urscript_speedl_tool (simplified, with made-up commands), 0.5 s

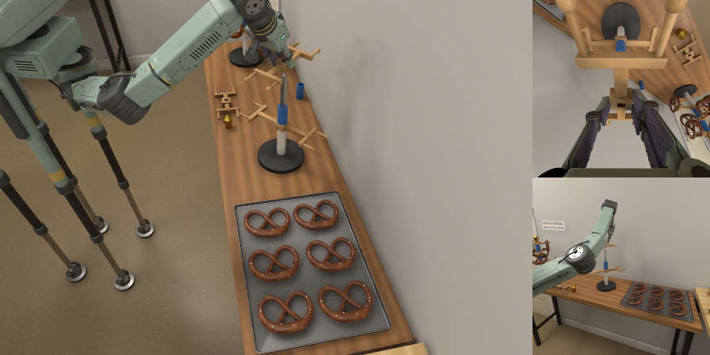R 42 507 867, 33 84 43, -79 0 61, 33. Base. Camera 871, 0 74 67, 100 0 0

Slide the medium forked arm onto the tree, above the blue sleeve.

speedl(in_tool([0.034, -0.003, 0.054, 0.00, 0.00, 0.00]), a=5)
rq_move(203)
set_base([0.000, 0.000, 0.000])
